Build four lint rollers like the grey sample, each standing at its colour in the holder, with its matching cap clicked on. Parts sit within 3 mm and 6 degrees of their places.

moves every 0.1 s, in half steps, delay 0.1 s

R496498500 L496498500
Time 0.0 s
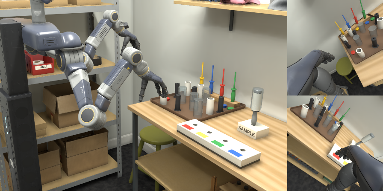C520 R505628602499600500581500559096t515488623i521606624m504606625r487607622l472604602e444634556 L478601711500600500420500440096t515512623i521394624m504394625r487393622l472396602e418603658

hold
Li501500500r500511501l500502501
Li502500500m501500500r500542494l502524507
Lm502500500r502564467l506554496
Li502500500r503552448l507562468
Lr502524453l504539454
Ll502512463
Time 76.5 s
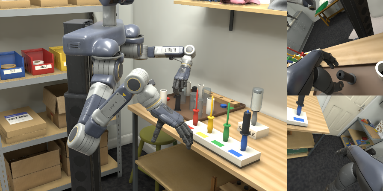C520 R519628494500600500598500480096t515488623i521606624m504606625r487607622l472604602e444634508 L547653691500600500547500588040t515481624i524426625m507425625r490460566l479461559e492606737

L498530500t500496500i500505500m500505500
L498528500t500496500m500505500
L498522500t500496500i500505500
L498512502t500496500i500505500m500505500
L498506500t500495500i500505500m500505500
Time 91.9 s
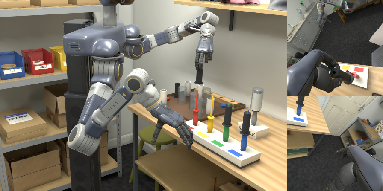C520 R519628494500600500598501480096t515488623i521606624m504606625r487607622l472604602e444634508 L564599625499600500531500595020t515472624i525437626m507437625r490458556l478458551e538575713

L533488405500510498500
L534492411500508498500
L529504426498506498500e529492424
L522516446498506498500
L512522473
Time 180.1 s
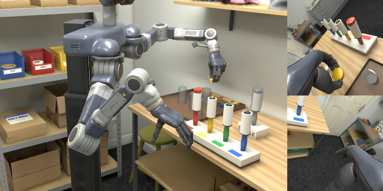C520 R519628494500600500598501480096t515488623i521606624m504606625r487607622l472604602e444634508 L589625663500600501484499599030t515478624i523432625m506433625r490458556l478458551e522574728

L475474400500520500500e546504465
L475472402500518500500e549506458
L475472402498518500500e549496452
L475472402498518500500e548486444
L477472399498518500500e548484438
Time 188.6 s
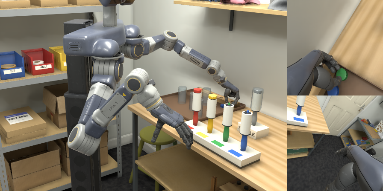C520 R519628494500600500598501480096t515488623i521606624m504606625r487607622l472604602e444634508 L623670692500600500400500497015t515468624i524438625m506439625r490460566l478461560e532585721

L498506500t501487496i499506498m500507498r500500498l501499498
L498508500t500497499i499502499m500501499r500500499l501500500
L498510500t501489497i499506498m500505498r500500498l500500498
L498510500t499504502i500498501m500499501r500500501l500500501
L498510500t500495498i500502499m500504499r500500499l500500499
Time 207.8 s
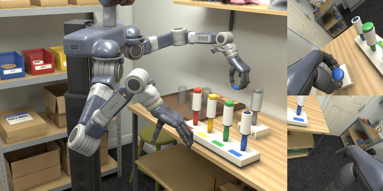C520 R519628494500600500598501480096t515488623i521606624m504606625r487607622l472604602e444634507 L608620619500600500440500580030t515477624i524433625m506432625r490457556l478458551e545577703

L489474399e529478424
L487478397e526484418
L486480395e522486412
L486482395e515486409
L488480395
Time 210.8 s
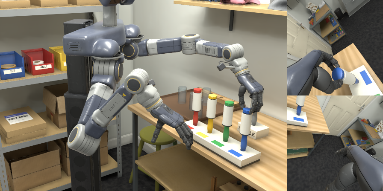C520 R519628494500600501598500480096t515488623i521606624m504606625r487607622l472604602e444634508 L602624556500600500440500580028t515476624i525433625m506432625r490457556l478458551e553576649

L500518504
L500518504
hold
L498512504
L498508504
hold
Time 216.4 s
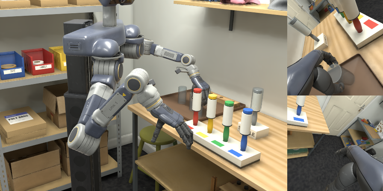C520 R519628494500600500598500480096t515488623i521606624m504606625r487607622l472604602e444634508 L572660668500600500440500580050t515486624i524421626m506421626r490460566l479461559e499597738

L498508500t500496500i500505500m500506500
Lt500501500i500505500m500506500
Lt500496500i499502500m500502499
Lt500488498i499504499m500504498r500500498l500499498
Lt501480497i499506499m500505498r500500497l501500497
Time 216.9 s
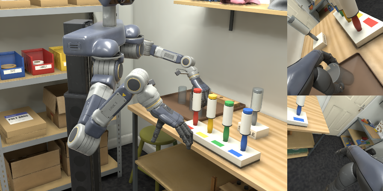C520 R519628494500600500598500480096t515488623i521606624m504606625r487607622l472604602e444634508 L572662668500600500440500580046t515486624i524425626m506425626r490460566l479461559e499598738

L498498502m500507498l501500497
L500480500t501481497i499509498m500509498r500500497l501500497
L504456494t501482497i499510498r500500497
L518438477l500500498
L535432457r500500497l500500498e557458488
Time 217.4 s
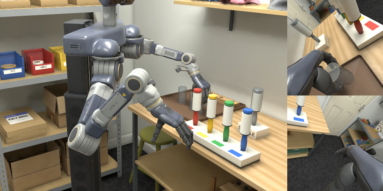C520 R519628494500600500598500480096t515488623i521606624m504606625r487607622l472604602e444634508 L573655667500600500440500580044t515484624i524425625m506425625r490460561l479461555e499596738

L550440440e580460474
L557450428r500499497l500499498e591466461
L557452424e587472456
Re500498500 L555452422e582470448
L548452420r499499499l500499499e578470442
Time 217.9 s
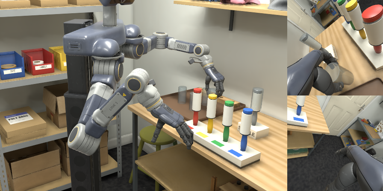C520 R519628494499600500598501480096t515488623i521606624m504606625r487607622l472604602e444634508 L588640649500600500440500580044t515484624i524425625m506425625r490459558l479460552e520587730

L544450417e572474439
L542450415e565468433
L538452415t502482497r500499499l500499499
L532450411
L526448410
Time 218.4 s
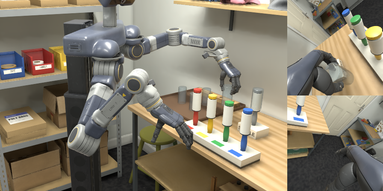C520 R519628494500600500598500480096t515488623i521606624m504606625r487607622l472604602e444634507 L601627625500600500440500580044t515484624i524425625m506425625r490458556l478458551e539578712

L522450410e542470419
L518450411e536466415
L512450409
L507452407
L503452406
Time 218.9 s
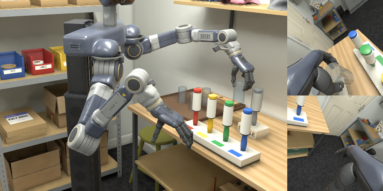C520 R519628494500600500598500480096t515488623i521606624m504606625r487607622l472604602e444634508 L606614599500600500440499580044t516484624i524425625m506425625r490458556l478458551e551570689

L497452406e511476405
L491454406e503474406
L487454407e497480404
L483456409e491484400
L482462411e485488399
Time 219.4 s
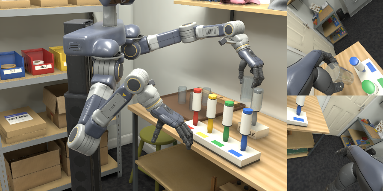C520 R519628494500600500598500480096t515488623i521606624m504606625r487607622l472604602e444634508 L605601572500600500440500580044t516484624i524425625m506425625r490458556l478458551e553564663

L485486427e484498419
L488510447
L492522473
L495522492
L498514502
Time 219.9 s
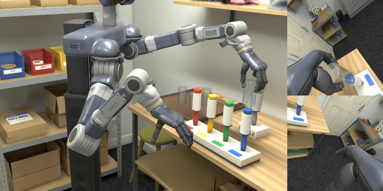C520 R519628494500600501598501480096t515488623i521606624m504606625r487607622l472604602e444634508 L602602556500600500440500580044t516484624i524425625m506425625r490458556l478458551e550565645

hold
hold
hold
hold
L496498506
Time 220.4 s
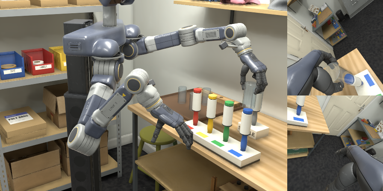C520 R519628494500600501598500480096t515488623i521606624m504606625r487607622l472604602e444634508 L602602556500600500440500580044t516484624i524425625m506425625r490458556l478458551e550565645

hold
hold
hold
L498504502
L498512504502500498500
L498516504
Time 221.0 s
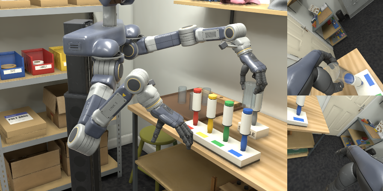C520 R519628494500600501598500480096t515488623i521606624m504606625r487607622l472604602e444634508 L602603556500600500440500580044t516484624i524425625m506425625r490458556l478458551e550565646

L498518504
L498530504
L498544504
L498560502
L498572502e507532508
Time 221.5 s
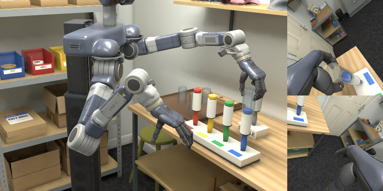C520 R519628494500600501598500480096t515488623i521606624m504606625r487607622l472604602e444634508 L602611556501600501440500580044t516484624i524425625m506425625r490458556l478458551e552569647

L498570502e504526506
L496558502
L496542504
L498528504
hold
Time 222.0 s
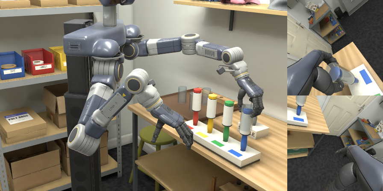C520 R519628494500600501598501480096t515488623i521606624m504606625r487607622l472604602e444634508 L602629556501600501440500580044t516484624i524425625m506425625r490458556l478458551e554577649

L498502502
hold
hold
Lt500486498i499507499m500506499r500499500
L498500504t500495500i500502500m500502500r500499500
Lt500501500i500499500m500499500r500501500
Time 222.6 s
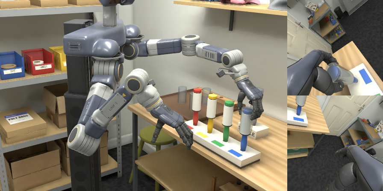C520 R519628494500600501598500480096t515488623i521606624m504606625r487607622l472604602e444634508 L602630556501600501440500580044t516484624i524425625m506425625r490458556l478458551e554577649

Lt500502500i500498500m500498500r500501500
L498496502t500503500i500497500m500497500
L498490502t500504500i500496500m500496500
L496474502t500509500i500490500m500490500r500500503l500502504
L496456506t500507500r500501504l500501503
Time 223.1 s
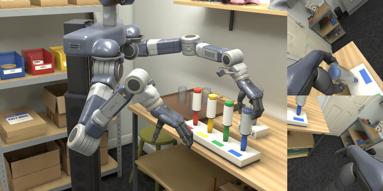C520 R519628494500600501598501480096t515488623i521606624m504606625r487607622l472604602e444634508 L602629556501600501440500580053t515488624i524421625m506421626r490458556l478458551e554577649

L493432519r500501507l501502506
L491418537500502500500l501500503e498456530
L483438567500508500500r500501504l500500503e503462568
L477472594500512500500r500500502l500500502e505482600
L474498606498514502500i499499500r500500502e502500610
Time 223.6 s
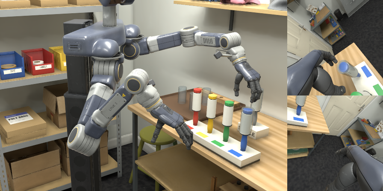C520 R519628493500600501598500480096t515488623i521606624m504606625r487607622l472604602e444634508 L599613567502600501443500582067t515495624i524413625m506413626r490460564l478460557e554568658

L474512608500514502500r500500502e494510611
L474518606500516502500l500500501e488518605
L473522604500516502500e481526602
L471528604500516502500e475530596
L473530604500518502500l501501501e469536592
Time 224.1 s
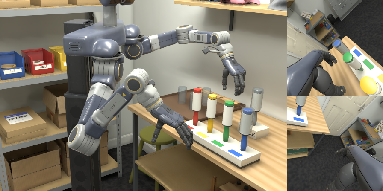C520 R519628494500600501598500480096t515488623i521606624m504606625r487607622l472604602e444634508 L593617596501600500455500589067t515495624i523412625m506413626r490460566l478460559e551571688

L474530606500518502500e464540585
L473530604500518502500e456542583
L473530604500518502500e451538576
L475528602500518502500e449540568
L475528602500518500500e444540564
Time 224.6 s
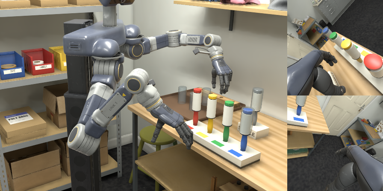C520 R519628494500600501598501480096t515488623i521606624m504606625r487607622l472604602e444634508 L586625625501600500471500596067t515495624i523412625m506413626r490460566l479461560e539581713

L473530602500518500500e444538554
L473530604500516502500e443536546
L473528602500516502500e443534540
L475528602502516500500e440532536
L475530602502516500500e444528530
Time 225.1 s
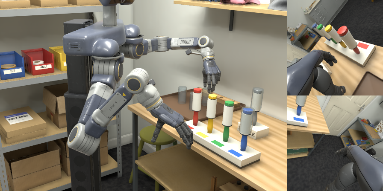C520 R519628494500600500598501480096t515488623i521606624m504606625r487607622l472604602e444634508 L579633653501600499487501599067t515495624i523412625m506413626r490460566l479461560e522591728

L475528602500516502500e450520524
L475528602500514502500e451520520
L475528600502514502500e453514517
L475530596502512500500e459512513
L480532580500510500500e469514508
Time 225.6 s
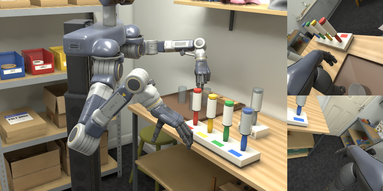C520 R519628494500600500598500480096t515488623i521606624m504606625r487607622l472604602e444634508 L572641681500600500501500600067t515495624i523412625m506413626r490460566l479461560e507598735

L484534557500508502500e480514503
L490532531e492510501
L497526512e496512498
L498514502502500500500e500508498
L498504500
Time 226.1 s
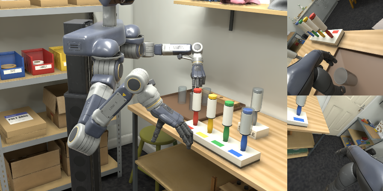C520 R519628494500600500598501480096t515488623i521606624m504606625r487607622l472604602e444634508 L569650692500600499506501600067t515495624i523412625m506413626r490460566l479461560e501602736

hold
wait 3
L500498498
hold
L500500498
hold
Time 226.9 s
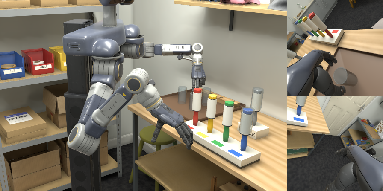C520 R519628494500600500598501480096t515488623i521606624m504606625r487607622l472604602e444634508 L569650692500600500506500600067t515495624i523412625m506413626r490460566l479461560e501602736

hold
hold
L498510500t500495500i500505500m500505500
L498524500
L498534502t500495500m500505500
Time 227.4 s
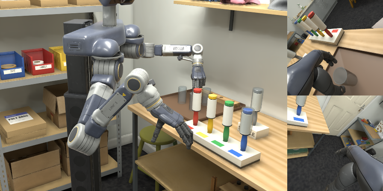C520 R519628494500600500598500480096t515488623i521606624m504606625r487607622l472604602e444634508 L570652691500600500506500600063t515493624i523414625m506415626r490460566l479461560e501603736

L498538502t500496500i500505500m500505500
L498534500t500496500i500505500m500505500e500514496
L498526500t500496500i500505500m500505500e500506498
L498516500t500496500i500505500m500506500
L498510500t500496500i500505500m500506500
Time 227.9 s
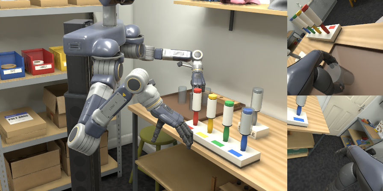C520 R519628494500600500598501480096t515488623i521606624m504606625r487607622l472604602e444634508 L570661692500600500506500600048t515486624i523422625m506423626r490460566l479461560e501607735

Lt500501500i500505500m500501500
Lt499500500i501500500m500501500
Lt500493499i500502499m500504498r500500499l500500499
Lt501485498i500505499m500507498r500500497l500500497
Lt501481497i499508499m500509498
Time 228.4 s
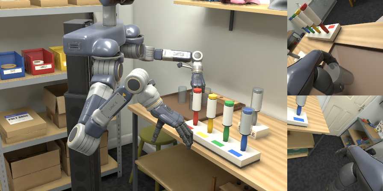C520 R519628494500600500598500480096t515488623i521606624m504606625r487607622l472604602e444634508 L570662691500600500506500600046t515486624i524425625m506425625r490460566l479461559e501608735

Lr500500497l501500497
L498488498t501482497i499509498m500510497r500500497l501499497
L498468498m500510497r500500497
L499446486r500500497l500500498
L503430464i499508499r500500497l500500498e514466505
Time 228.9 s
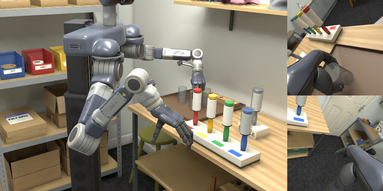C520 R519628494500600500598501480096t515488623i521606624m504606625r487607622l472604602e444634508 L570657691500600500505500600044t515485624i524426625m506426625r490460561l479460555e501606735

L508428439e530464500
L510436421e540470493
L512442413r500499498l500499498e549470486
L514442413
L512442413
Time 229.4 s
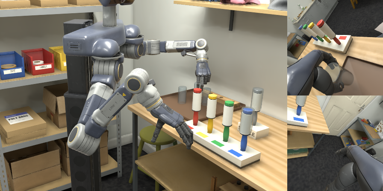C520 R519628494500600500598501480096t515488623i521606624m504606625r487607622l472604602e444634508 L573639672500600500506500600044t515485624i524426625m506426625r491460558l479460552e510598734

L512444413r499499499l500499499e558470472
L512444411e556464470
L512444411e558464464
L512444413t502481497m500509498r500498499e559464458
L512444413e555462454
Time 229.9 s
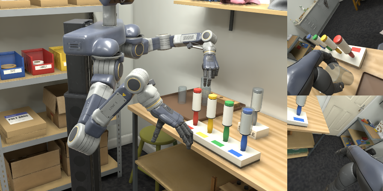C520 R519628494500600500598501480096t515488623i521606624m504606625r487607622l472604602e444634508 L577624647500600500506500600044t515485624i524426625m506426625r490459556l478459551e526588726

L512442413e554460446
L512442413e554464440
L512442413e550464436
L512444413e545460431
L512446413e541462425
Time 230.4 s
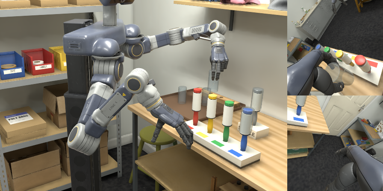C520 R519628494500600500598501480096t515488623i521606624m504606625r487607622l472604602e444634508 L581608622500600500506500600044t516484624i524426625m506426625r490457556l478459551e541577710

L512446413e536464421
L513452409e532468415
L513464405e528474410
L513480403e523484406
L513494405e519494404
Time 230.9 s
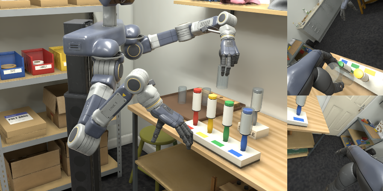C520 R519628494500600500598500480096t515488623i521606624m504606625r487607622l472604602e444634508 L585596596499600500506500600044t516484624i524426625m506426625r490457556l478459551e551568687

L512508415e514502415
L509520433e509508433
L505526460
L503528486
L500520498
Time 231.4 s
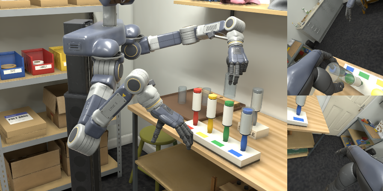C520 R519628494500600501598501480096t515488623i521606624m504606625r487607622l472604602e444634508 L588601577499600500506500600044t516484624i524426625m506426625r490457556l478459551e554568667

hold
hold
hold
hold
L498498504
L498498506
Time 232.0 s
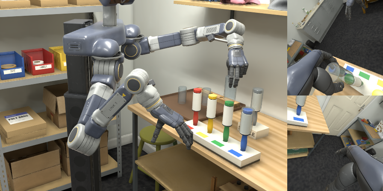C520 R519628494500600501598500480096t515488623i521606624m504606625r487607622l472604602e444634508 L588602577500600500506500600044t516484624i524426625m506426625r490457556l478459551e554570667

hold
hold
hold
L498506502
L498514502
L500516504
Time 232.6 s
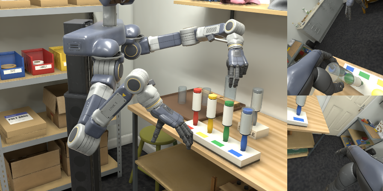C520 R519628494500600501598500480096t515488623i521606624m504606625r487607622l472604602e444634508 L588603577500600500506500600044t516484624i524426625m506426625r490457556l478459551e554570667

L500518504
L498530502
L496544502e501520510
L496560502e503528510
L498572502e503538510
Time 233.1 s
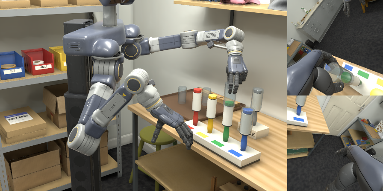C520 R519628494500600501598500480096t515488623i521606624m504606625r487607622l472604602e444634508 L588611577500600500506500600044t516484624i524426625m506426625r490457556l478459551e555574669

L498570504e503538508
L498558504e500528506
L498542502e500522502
L498528502
L496512502t501482497i498509498
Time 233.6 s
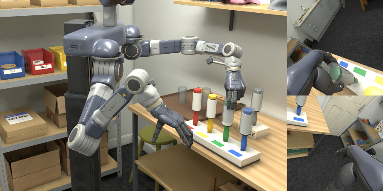C520 R519628494500600501598501480096t515488623i521606624m504606625r487607622l472604602e444634508 L588628577500600500505500600044t516484624i524426625m506426625r490457556l478459551e556583671

hold
L498498502
hold
Lt501486498i499507499m500507498
L498500502t500495500i500502500m500502500
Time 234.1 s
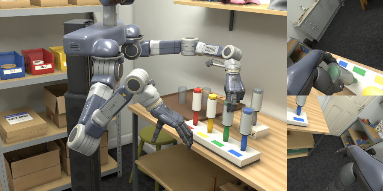C520 R519628494500600501598500480096t515488623i521606624m504606625r487607622l472604602e444634508 L588630577500600500506500600044t516485624i523426625m506426625r490457556l478459551e556584671

Lt500501500i500499500m500499500
Lt500502500i500498500m500498500
Lt500503500i500497500m500497500
L498496502t500504500i500496500m500496500
L498490502t500509500i500489500m500488500r500502504l500501503
L498476502t500506500r500501504
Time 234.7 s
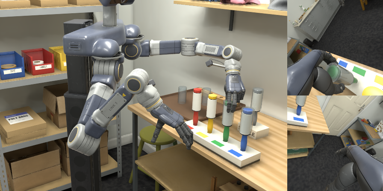C520 R519628494500600501598501480096t515488623i521606624m504606625r487607622l472604602e444634508 L588630577500600500506500600053t516489624i524421625m506421626r490457556l478459551e556584671

L498458506t499504500r500502507l501502506
L497436520l500501503
L499424540r500500504e494462527
L499444570500498500500r500500502l500500502e490472555
L501476596500496500500r500500502e485488577
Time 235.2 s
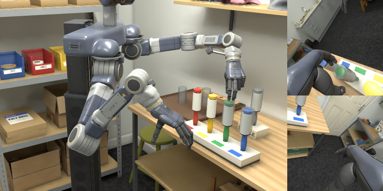C520 R519628494500600501598501480096t515488623i521606624m504606625r487607622l472604602e444634508 L588615583500600500505500600067t515495624i524413625m506412626r490459564l478461556e555577674

L502500606500496500500e480506586
L502512608500496500500r500500502l500500502e476516584
L500520606e470520582
L499522604500496502500e467518575
L501524604l501500501e463524571
